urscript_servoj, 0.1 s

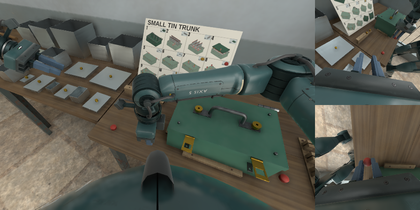R joints 83 12 -95 108 -98 86 14, 341 24 864, 0 0 -100, 99 -13 0, 22. L joints 84 60 -83 57 142 -88 91, 538 352 998, 8 -82 -57, -100 -9 0, 24. Torso joints 359. Base. Head 0 48. Camera 108 0 1285, 67 0 -74, 0 -100 0
servoj([1.4491, 0.2122, -1.6542, 1.8837, -1.7136, 1.5052, 0.2372]) # right
rq_move(203) # right
servoj([1.4675, 1.0417, -1.4532, 0.9942, 2.4755, -1.5321, 1.5915]) # left
rq_move(200) # left
set_torso([0.359])
set_base([0.000, 0.000, 0.0000])
set_head([0.0000, 0.8395])

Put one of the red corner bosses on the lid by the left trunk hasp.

servoj([1.5292, 0.2468, -1.5694, 1.9216, -1.6046, 1.5794, 0.2311]) # right
rq_move(255) # right
set_head([0.0011, 0.8385])
